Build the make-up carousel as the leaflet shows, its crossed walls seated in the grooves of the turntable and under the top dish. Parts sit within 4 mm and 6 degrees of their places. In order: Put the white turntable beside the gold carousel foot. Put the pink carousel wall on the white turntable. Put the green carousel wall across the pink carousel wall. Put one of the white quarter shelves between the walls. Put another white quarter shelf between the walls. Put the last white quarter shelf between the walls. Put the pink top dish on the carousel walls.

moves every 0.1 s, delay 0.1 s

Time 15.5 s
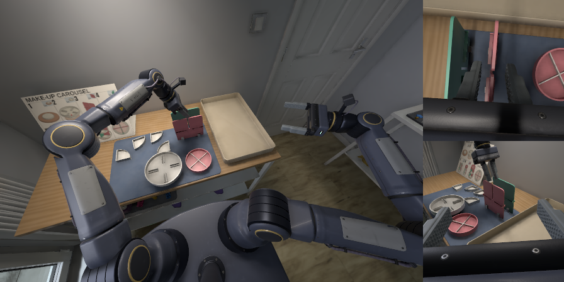C554 R566592348408514536536494593110e619595249 L469626385544589514529500404030e408576306

L499523498500500500500
L499515499
L500508499
hold
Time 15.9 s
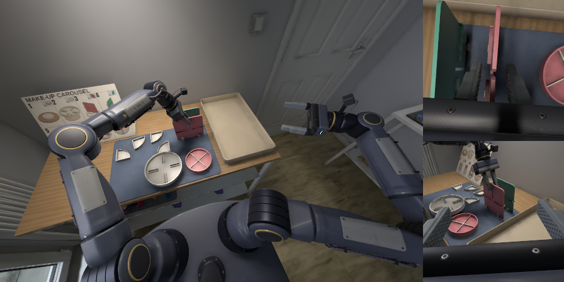C554 R566592348408514536536494593110e619595249 L469637385545588513528500404030e406580307

hold
L499499499
hold
L499499499500500500470
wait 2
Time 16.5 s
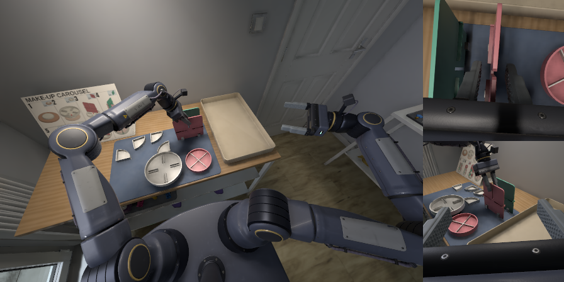C554 R566592348408514536536494593110e619595249 L469638385545588513528500404030e406580307

hold
hold
hold
hold
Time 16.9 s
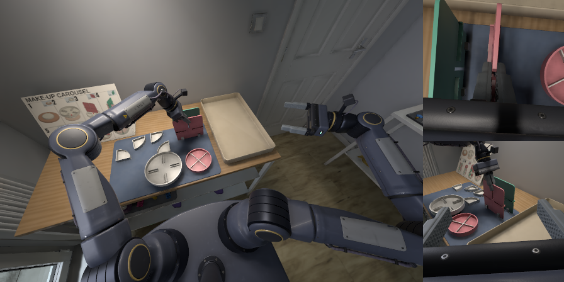C554 R566592348408514536536494593110e619595249 L469638385545588513528500404005e406580307

hold
L500492499
L500484499
L499475498
L498472496
L493477487
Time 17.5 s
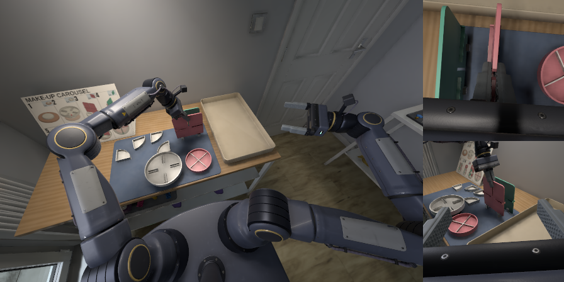C554 R566592348408514536536494593110e619595249 L469630384545588513528500404005e407577306

L488484477
L482488466
L478490458
L477492454e473479459
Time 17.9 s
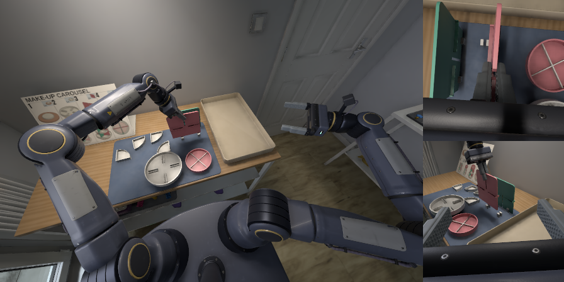C554 R566592348408513536536494593110e619595249 L463624373545588514529500404005e397569294

L477494454e473485459
L477494455e473491460
L476495454e475492457
L478497454e477497457
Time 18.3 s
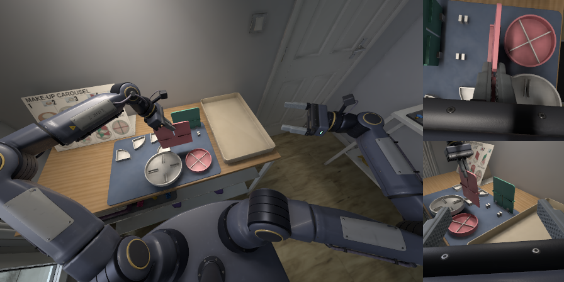C554 R566592348408513536536494593110e619595249 L453621354545588514529501404005e385564276

L478499454e479499456
L479501457e480502458
L483503462500500500500e484503463
L488505473
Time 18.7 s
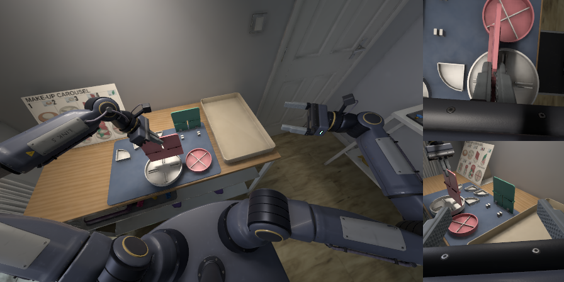C554 R566592348408513536536494593110e619595249 L444622336545588514529501404005e377564258

L493504483
L496502492
hold
L500499500
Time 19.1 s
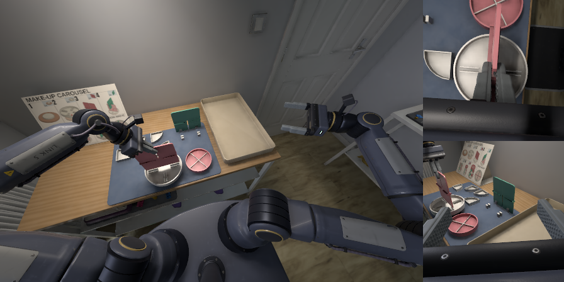C554 R566592348408514536536494593110e619595249 L441623329545588514529501404005e376564254

hold
hold
hold
L499502499
L499505499500500499500
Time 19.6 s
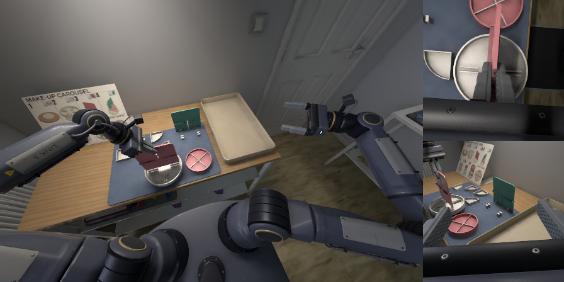C554 R566592348408514536536494593110e619595249 L441623330545588514529501404005e376564254

L499508499
L499509499
L499510499
L499510499
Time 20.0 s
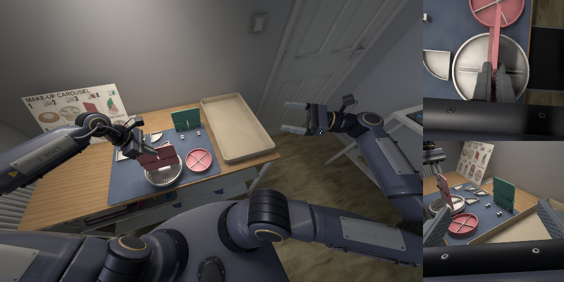C554 R566592348408514536536494593110e619595249 L441627330545588514529500404005e375566255

L500509499
L500506499
hold
L499501499
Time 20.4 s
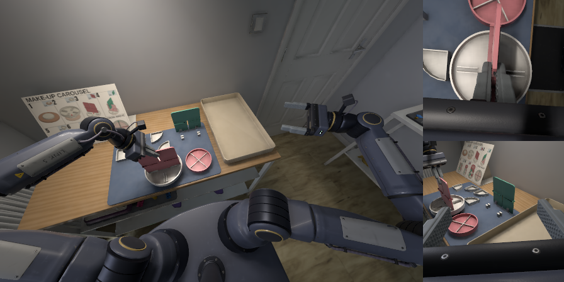C554 R566592348408514536536494593110e619595249 L441631330545588514529500404005e374567256

hold
hold
L499501499500500500525
hold
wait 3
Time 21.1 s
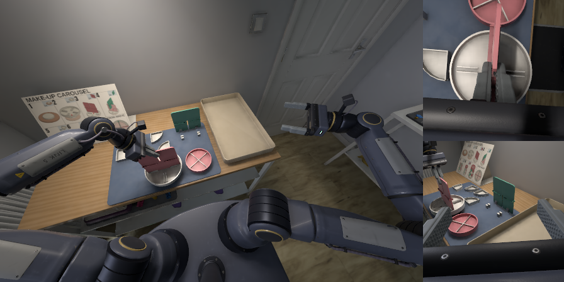C554 R566592348408514536536494593110e619595249 L441631330545588513529500404019e374567256

hold
hold
hold
hold
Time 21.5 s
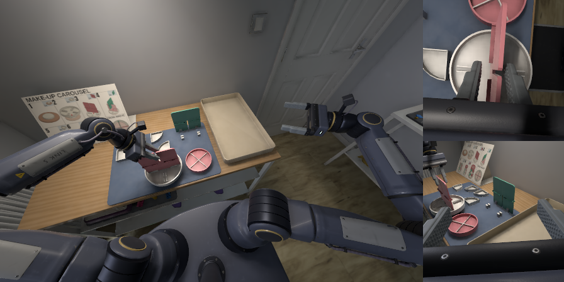C554 R566592348408514536536494593110e619595249 L441631330545588514529500404030e374567256

hold
L500492499
L500484499
L500475499
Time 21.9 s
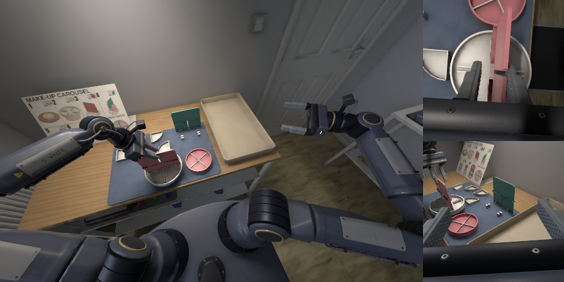C554 R566592348408514536536494593110e619595249 L441629330545588514529500404030e374567255

L500469501
L502470507
L504475515e503502516
L507485528500500499500e500513532
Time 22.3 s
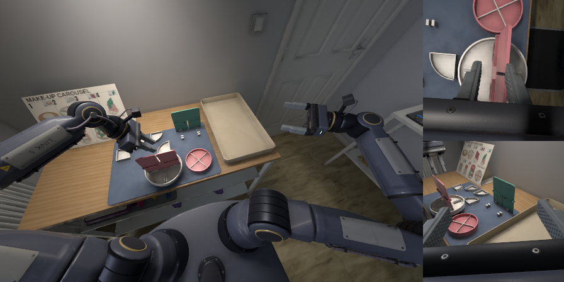C554 R566592348408513536536494593110e619595249 L442615333545588514529500404030e377564257

L509495540e503516544
L511502547500500498500
L512504548501499498500
L512505548
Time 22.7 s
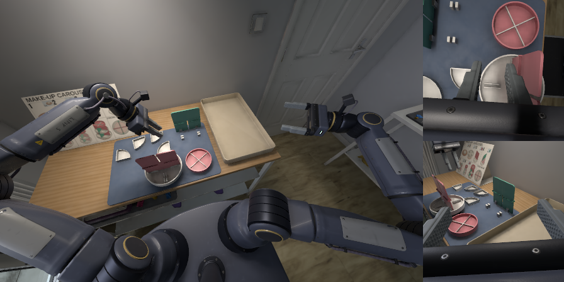C554 R566592348408514536536494593110e619595249 L447615353547587513529499404030e380571277

L512505547501499499500
L511506548
L511506549502500499500
L512506548502500498500
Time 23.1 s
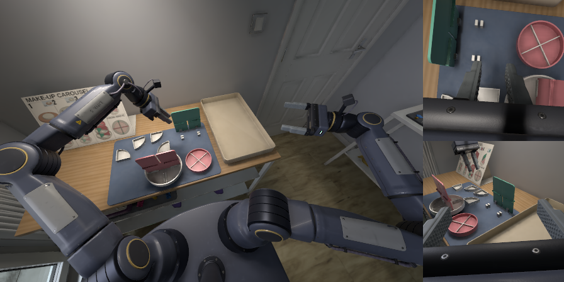C554 R566592348408514536536494593110e619595249 L452618371548586514529499404030e387576291

L511505547
L510505545501499499500
L509504539502499499500
L506503528
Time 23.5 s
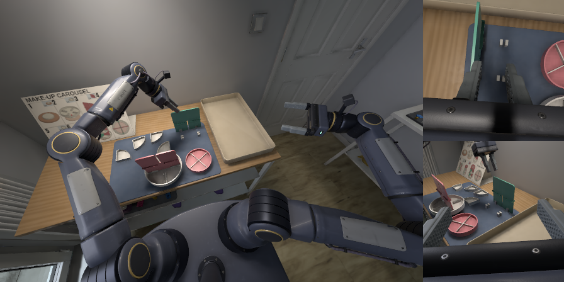C554 R566592348408514536536494593110e619595249 L457620391550585515530499405030e403584307

L503501517
L500500507
L499499501
hold
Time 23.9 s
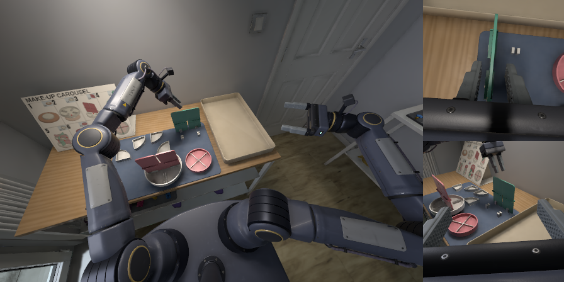C554 R566592348408514536536494593110e619595249 L459621398550585516530500405030e413587313

hold
L499505499
L499512499
L498522499500501499500
L499528499
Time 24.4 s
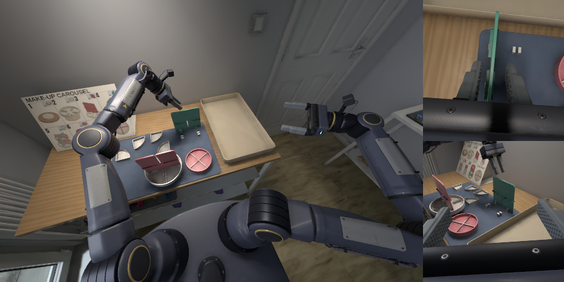C554 R566592348408514536536494593110e619595249 L459625398550585516530500405030e411590314

L499527499500501500500
L500523498
L499515499
L499508499
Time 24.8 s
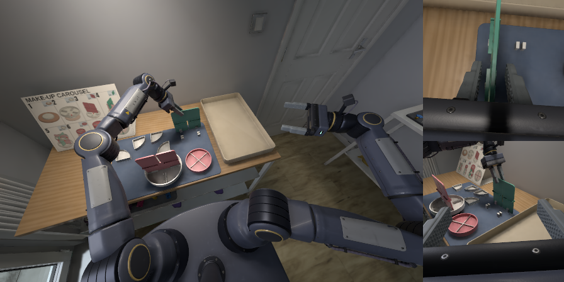C554 R566592348408514536536494593110e619595249 L459635398551585515529500404030e409594314

hold
hold
hold
hold
hold
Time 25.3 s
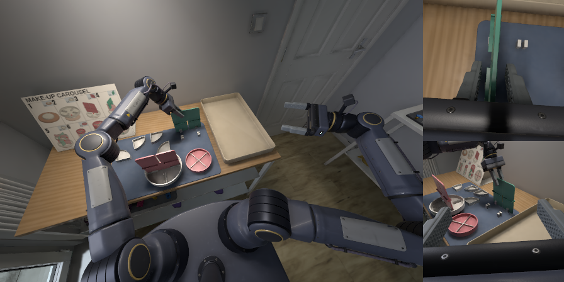C554 R566592348408514536536494593110e619595249 L458637398551585515529500404030e408595314

hold
L499498498
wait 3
L500500499500500500470
hold
hold
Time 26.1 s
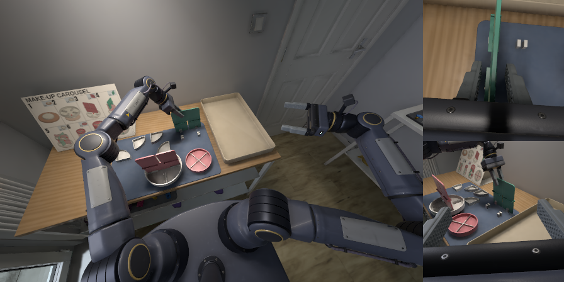C554 R566592348408514536536494593110e619595249 L458637398551585515529500404030e408595314

hold
hold
hold
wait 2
L499490499
